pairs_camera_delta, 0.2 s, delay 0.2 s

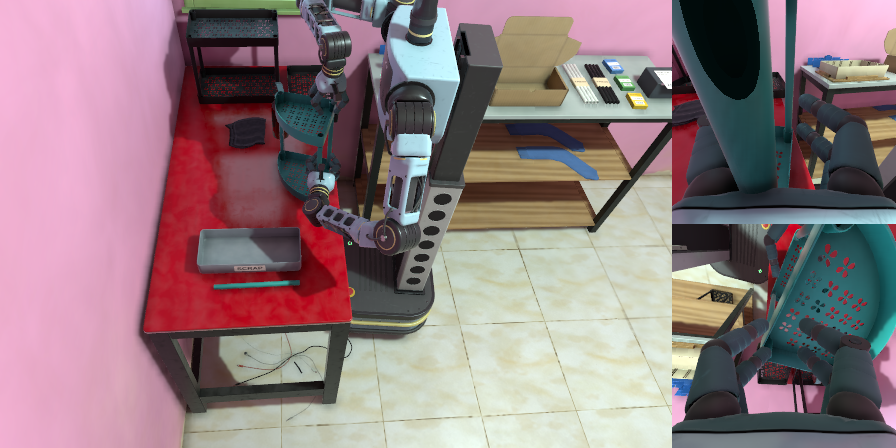R -25 -349 1461, -11 51 86, -97 14 -21, 30, tips 18 -23 131, 19 23 131, -19 24 131, -19 -23 131. L -37 -205 1583, 9 -77 63, 99 11 0, 30, tips 19 23 131, 19 -23 130, -19 -24 131, -19 23 131. Base. Camera 1266, 6 -61 -79

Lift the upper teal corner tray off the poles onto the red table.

R: position x=+0 y=-5 z=+3 rotation rx=-0.6 ry=+0.1 rz=-3.0 grip=+1 thumb thumb_x=+0 thumb_y=+0 thumb_z=-1 index index_x=+0 index_y=+0 index_z=+0 middle middle_x=+0 middle_y=+0 middle_z=+0 ring ring_x=+0 ring_y=+0 ring_z=+0 | L: position x=-1 y=+13 z=-6 rotation rx=-0.7 ry=-0.4 rz=-0.1 grip=+1 thumb thumb_x=+0 thumb_y=+0 thumb_z=+0 index index_x=+0 index_y=+0 index_z=+0 middle middle_x=+0 middle_y=+0 middle_z=+0 ring ring_x=+0 ring_y=+0 ring_z=+0 | base forward=+0 left=+0 turn_left=+0.0
